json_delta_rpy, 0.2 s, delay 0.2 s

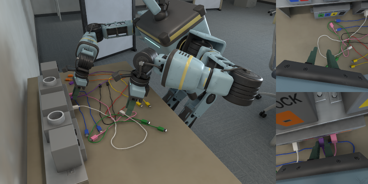R 601 -59 45, 42 0 -91, 0 -100 0, 16. L 445 352 193, 28 -11 -96, -35 -94 1, 32. Base. Camera 677 968 680, -34 -78 -53, -92 40 0

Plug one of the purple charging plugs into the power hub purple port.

{"right": {"position": {"x": 1.7, "y": 0.3, "z": 0.0}, "grip": 0.07}}
